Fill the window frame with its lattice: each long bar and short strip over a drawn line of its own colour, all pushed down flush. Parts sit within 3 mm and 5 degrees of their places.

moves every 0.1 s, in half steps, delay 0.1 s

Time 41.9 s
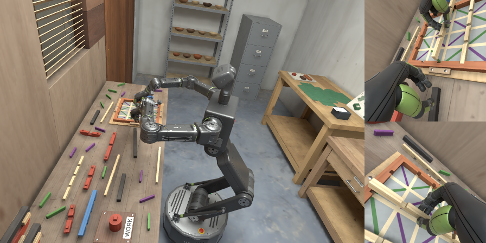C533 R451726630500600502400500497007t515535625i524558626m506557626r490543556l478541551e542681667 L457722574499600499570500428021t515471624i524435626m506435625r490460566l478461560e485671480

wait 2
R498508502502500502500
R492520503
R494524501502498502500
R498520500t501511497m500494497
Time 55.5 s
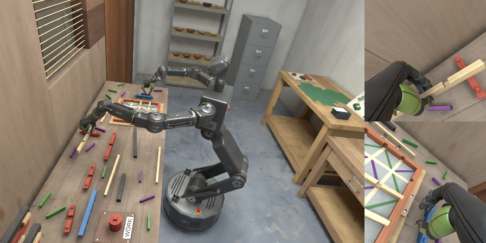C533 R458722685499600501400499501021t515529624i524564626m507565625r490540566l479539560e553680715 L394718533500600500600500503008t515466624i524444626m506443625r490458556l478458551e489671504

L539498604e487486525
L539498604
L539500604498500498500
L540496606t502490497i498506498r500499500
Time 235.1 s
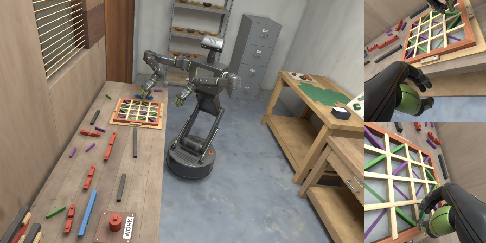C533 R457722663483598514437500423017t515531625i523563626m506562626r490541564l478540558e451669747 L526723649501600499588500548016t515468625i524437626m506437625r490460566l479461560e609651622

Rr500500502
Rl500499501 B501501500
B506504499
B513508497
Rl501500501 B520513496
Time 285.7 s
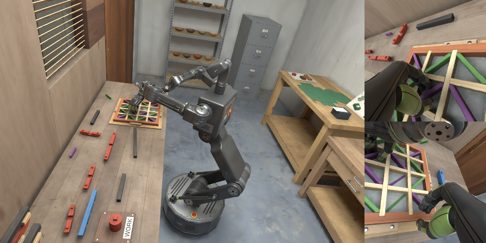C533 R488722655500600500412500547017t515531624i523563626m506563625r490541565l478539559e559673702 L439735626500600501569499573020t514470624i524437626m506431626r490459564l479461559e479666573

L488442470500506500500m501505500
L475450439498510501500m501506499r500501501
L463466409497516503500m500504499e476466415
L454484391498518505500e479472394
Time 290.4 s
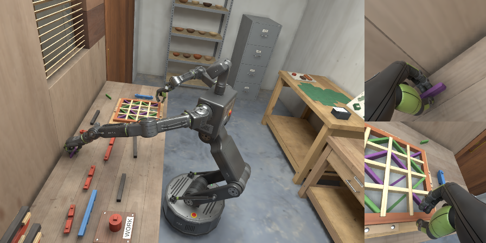C533 R487722655500600500412500547017t515531624i523563626m506563625r490541565l478539559e560673702 L376741506479598500598521500010t515466624i524442626m507441625r490460566l479461560e482677497

Lt500501500i500502500m500506500
Lt500496499i499503499m500502499
Lt501491497i499504498m499502498r500500497l500500498
L504496500l501500497
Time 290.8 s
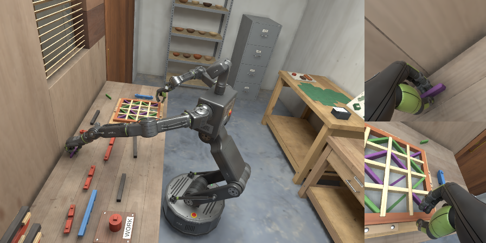C533 R487722655500600500412500547017t515531624i523563626m506563625r490541565l478539559e560673702 L376741506479598500598521500007t515466625i524444626m507444626r490460566l479461560e482677497

L504488498t501490497i499505498m499504498r500500497
L504464498r500500497l501499497
L507442495t501492498r500500497
L521436476
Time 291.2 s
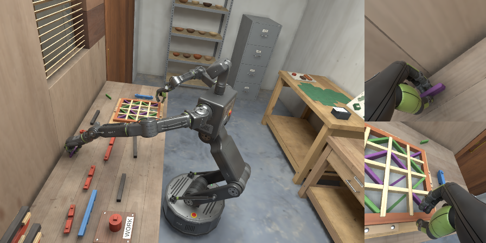C533 R487722655501600500412500547017t515531624i523563626m506563625r490541565l478539559e560673702 L376737505479598500598521500006t515465624i524444626m506443625r490460562l479460556e483675495

L531442455r500499497l500500498
L536448444
L536456455
L537472506r500499499l500499499
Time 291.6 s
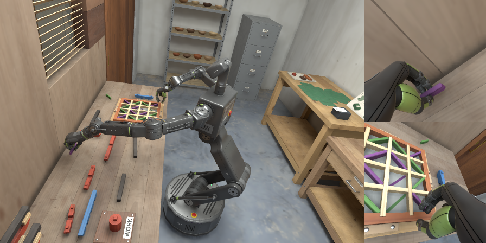C533 R487722655500600500412500547017t515531624i523563626m506563625r490541565l478539559e560673702 L382726496479598500598521501006t515465625i524444626m506444625r490459559l479460553e491672485

L538486562500502496500
L542494597500504494500
L547496610500504496500r500499499e502490499
L550496611500504496500e499490503
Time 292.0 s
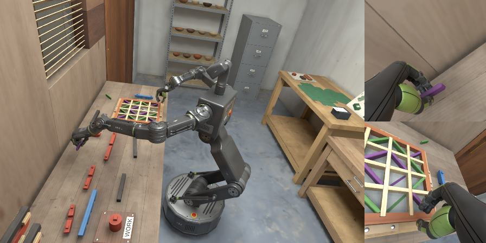C533 R487722655500600500412500547017t515531624i523563626m506563625r490541565l478539559e560673703 L390723509482598500598518499006t515465625i524444626m506444625r490459558l478459553e494671483

L550496611500506496500e488486513
L550496611500506494500
L550496611500504494500
L548496612500504496500
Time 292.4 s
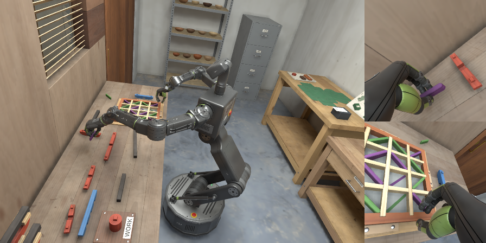C533 R487722655500600500412500547017t515531624i523563626m506563625r490541565l478539559e560673702 L400723533485599501599515495006t515465625i524444626m506444625r490458557l478459553e491668486

L548498612500506496500
L550496611500506494500
L550496611500504494500e464476556
L550496611500504496500e465474562
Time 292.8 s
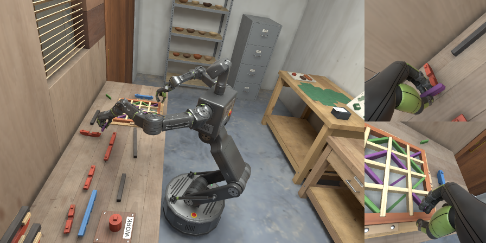C533 R487722655500600500412500548017t515531624i523563626m506563625r490541565l478539559e559673702 L411723561489599501599511492006t515465625i524444626m506444625r490458557l478459553e484665496

L550496611500506496500e465478568
L549498610500506494500
L549496610500504494500
L550496611500504496500
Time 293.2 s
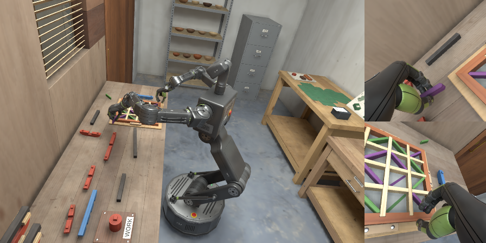C533 R487722655500600500412500547017t515531624i523563626m506563625r490541565l478539559e559673702 L422723585493600501599507488006t515465625i524444626m506444625r490458557l478459553e477661511

L547496610498504496500e477482592
L550498611498506494500
L550496611500506496500
L550498611500504496500e492496603
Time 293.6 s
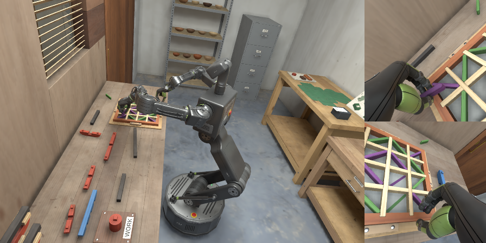C533 R487722655500600500412500547017t515531624i523563626m506563625r490541565l478539559e559673702 L430723606496600500599504485006t515465625i524444626m506444625r490458557l478459553e473658531

L546496607500504496500t500491498m500503499e498496602
L541496589500504496500e503500587
L534496573
L523496551499502498500
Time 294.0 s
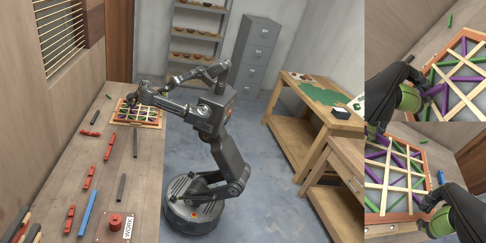C533 R487722656500600500412500547017t515531624i523563626m506563625r490541565l478539559e559673702 L439722627499600500598501482006t514465625i524444626m506443626r490458557l478459553e473658549

L517498536
L509498518
hold
hold
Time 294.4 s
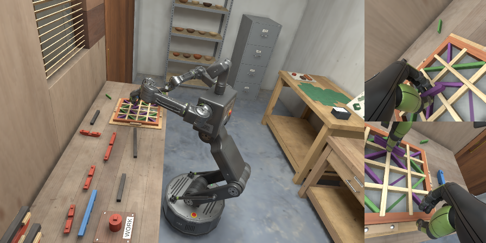C533 R488722656500600500412500547017t515531624i523563626m506563625r490541565l478539559e559673702 L442722634500600500598500481006t514465625i524444626m506443626r490458557l478459553e474658554

L501498497
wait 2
L501498497
L500498496
hold
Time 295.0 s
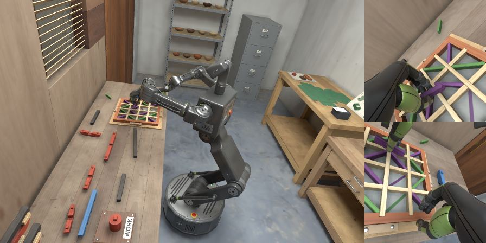C533 R488722656500600500412500547017t515531624i523563626m506563625r490541565l478539559e559673702 L442722634500600500598500481006t514465625i524444626m506443626r490458557l478459553e474658554

L501498497
hold
hold
B500498503
B502491512
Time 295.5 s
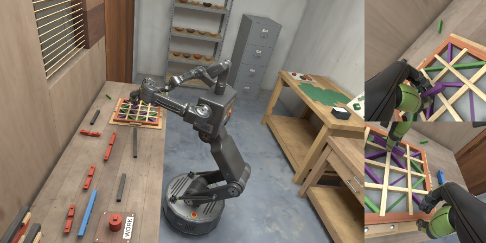C533 R487722655500600500412500547017t515531624i523563626m506563625r490541565l478539559e559673703 L442722633500600500598500482006t514465625i524444626m506443626r490458557l478459553e474658554

B504482525
B507472539
B510463551
B512456560
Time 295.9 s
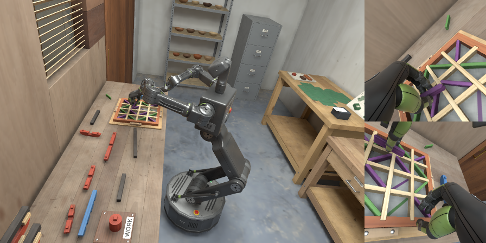C533 R483722655500600501407500537017t515531624i523563626m506563625r490541565l478539559e549673710 L439722628500600500600500492006t514465625i524444626m506443626r490458557l478459553e481659554

B513452567
B514449572
B515447575
Lt502491497m500504498 B515447575
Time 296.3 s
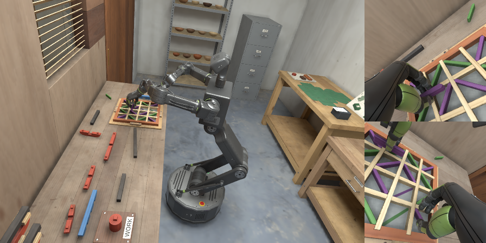C533 R473722654500600500401500514017t515531624i523563626m506563625r490541565l478539559e527673722 L437722618500600500599500516006t514465625i524444626m506443626r490458557l478459553e493659554

B515449573
B514452568
B512458559
B509465550
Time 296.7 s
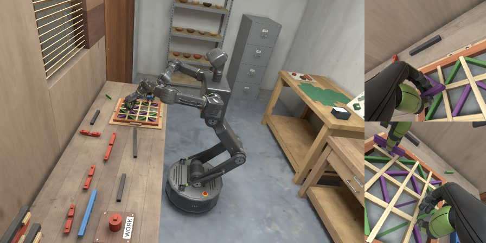C533 R465722652500600500400500497017t515531624i523563626m506563625r490541565l478539559e503673728 L436722610500600500594500534006t515465625i524444626m506443625r490458557l478459553e505659557

B507473538
B504482526
B502491513
B499495507
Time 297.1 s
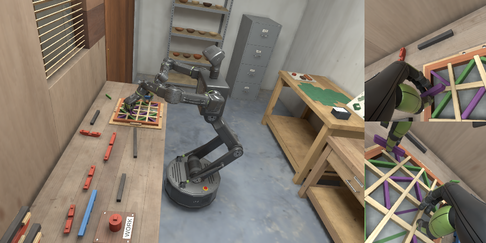C533 R462722650500600500401500488017t515531624i523563626m506563625r490541565l478539559e493672729 L437722606500600500591500541006t515465625i524444626m506443625r490458557l478459553e509658559

B496490514
B492481528
B489471542
B486462553
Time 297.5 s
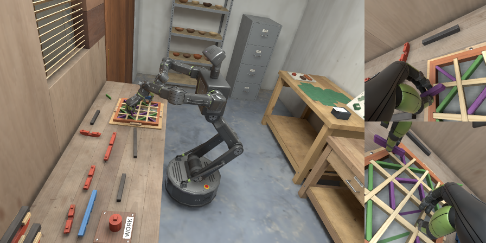C533 R464722647500600501402500481017t515531624i523563626m506563625r490541565l478539559e489672730 L442723601500600500588500548006t515465625i524444626m506443625r490458557l478459553e518658561

B484455563
B483451569
B482448573
B482448575
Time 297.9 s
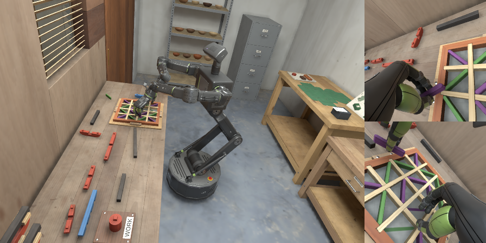C533 R471722646500600501409500459017t515531624i523563626m506563625r490541565l478539559e478673731 L460722596500600500574500567006t515465625i524444626m506443625r490458557l478459553e540658572

B482448575
B483450572
B484454565
B486460557
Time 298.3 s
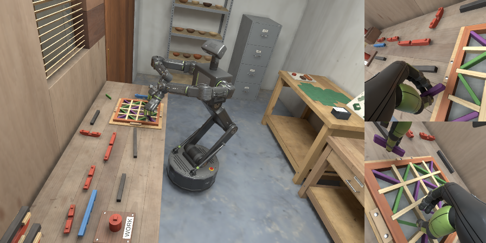C533 R477722644500600500420500441017t515531624i523563626m506563625r490541565l478539559e466673729 L477722594500600500559500581006t515465625i524444626m506443625r490458557l478459553e561659587

B488467548
B490476536
B494485522
B497494509
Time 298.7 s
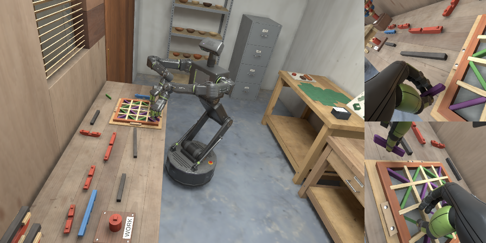C533 R480722644500600500425500433017t515531624i523563626m506563625r490541565l478539559e460673727 L484722594500600500551500586006t515465625i524444626m506443625r490458557l478459553e571659596

hold
hold
hold
hold
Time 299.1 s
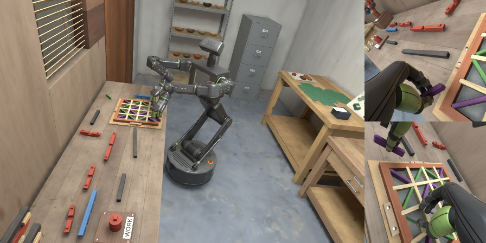C533 R480722643500600501426500433017t515531624i523563626m506563625r490541565l478539559e460673727 L485723593500600500551500586006t515465625i524444626m506443625r490458557l478459553e571659596

hold
hold
hold
hold
R469498517t500498501i500502500m500501500
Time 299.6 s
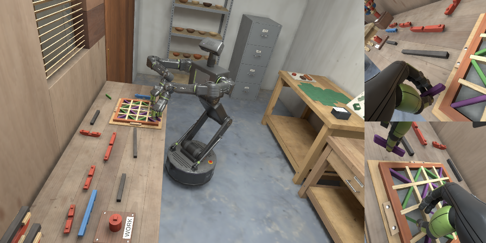C533 R480722644500600500426500433017t515531624i523563626m506563625r490541565l478539559e460673727 L485722593500600500551500586006t515465625i524444626m506443625r490458557l478459553e571658596

R432498535
R408500547t500499500
R399500553500498500500
R395500554e498500585
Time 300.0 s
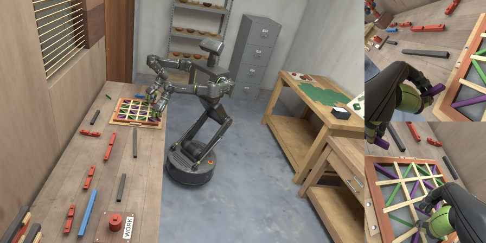C533 R465722651500600501426500433020t515529625i523564626m506564626r490541565l478539559e458674743 L485722593500600500551500586006t515465625i524444626m506443625r490458557l478459553e571658596

R394500552
R395500551
R397500550500498500500
R397498550
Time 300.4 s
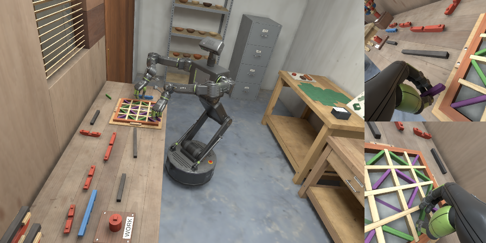C533 R441723662500600501426501432020t515529624i523565626m506564626r490541565l478539559e459675757 L485723593500600500551500586006t515465625i524444626m506443625r490458557l478459553e571658596

R397498552
R397498552
R395498551499498501500e502500514 Le497502503
R395498551e503498503
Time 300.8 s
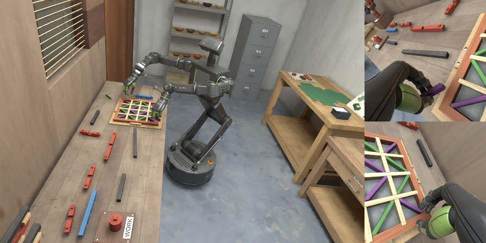C533 R418723673501600501427501432020t515529624i523565626m506564626r490541565l478539559e461675763 L485722593500600500551500586006t515465625i524444626m506443625r490458557l478459553e571658597

R397498550
R397498550
R398498551
R401500551
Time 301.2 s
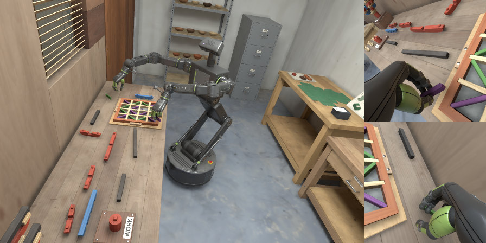C533 R395723684501600500428501431020t515529624i523565626m506564626r490541565l478539559e460677760 L485722593500600500551500586006t515465625i524444626m506443625r490458557l478459553e571658597

R405502547500498503500
R421508538
R445512528
R474508516
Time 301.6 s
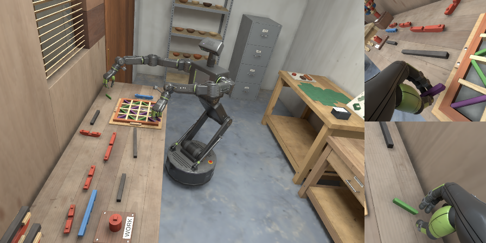C533 R376725693501600499428500430020t515529624i523565626m506564626r490541565l478539559e458679746 L485722593500600500551500586006t515465625i524444626m506443625r490458557l478459553e571658597

hold
R503496503
hold
hold
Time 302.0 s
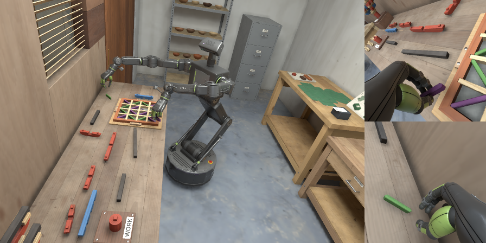C533 R373726695500600500428500430020t515529624i523565626m506564626r490541565l478539559e458679744 L485722593500600500551500586006t515465625i524444626m506443625r490458557l478459553e571658597

hold
hold
R507496499
hold
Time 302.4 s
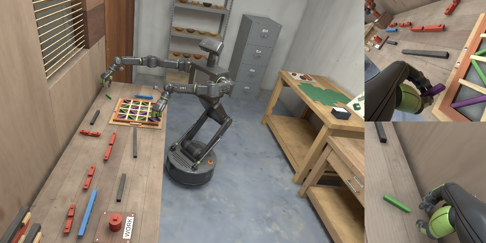C533 R373726695500600500428500430020t515529624i523565626m506564626r490541565l478539559e458679744 L485722593500600500551500586006t515465625i524444626m506443625r490458557l478459553e571658597

R507496502
hold
R506496500
hold
